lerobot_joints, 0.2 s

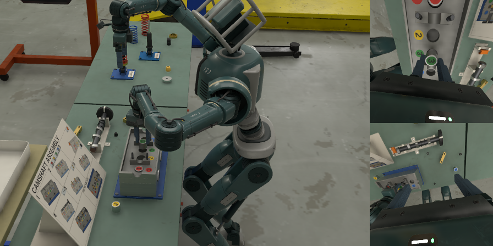R joints 129 14 -103 73 -54 98 -123, 466 -45 372, 0 0 -100, 0 -100 0, 110. L joints 98 55 -96 126 94 -88 150, 361 197 145, -1 0 -100, 98 -18 -1, 30. Torso joints 324. Base. Camera 154 1717 1229, 2 -84 -55, -100 -4 2
{"right_j1.pos": 128.6, "right_j2.pos": 13.9, "right_j3.pos": -103.5, "right_j4.pos": 72.9, "right_j5.pos": -53.5, "right_j6.pos": 98.2, "right_j7.pos": -122.9, "right_grip.pos": 100, "left_j1.pos": 97.5, "left_j2.pos": 55.1, "left_j3.pos": -95.6, "left_j4.pos": 125.7, "left_j5.pos": 94.0, "left_j6.pos": -88.2, "left_j7.pos": 150.1, "left_grip.pos": 28, "t1.pos": 323.8, "forward.pos": 0.0, "left.pos": 0.0, "turn_left.pos": 0.0}

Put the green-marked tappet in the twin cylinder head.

{"right_j1.pos": 128.5, "right_j2.pos": 13.9, "right_j3.pos": -103.5, "right_j4.pos": 72.9, "right_j5.pos": -53.5, "right_j6.pos": 98.2, "right_j7.pos": -122.9, "right_grip.pos": 100, "left_j1.pos": 96.6, "left_j2.pos": 55.6, "left_j3.pos": -96.1, "left_j4.pos": 126.0, "left_j5.pos": 92.8, "left_j6.pos": -87.2, "left_j7.pos": 150.1, "left_grip.pos": 22, "t1.pos": 323.9, "forward.pos": -0.2, "left.pos": -0.1, "turn_left.pos": 0.0}
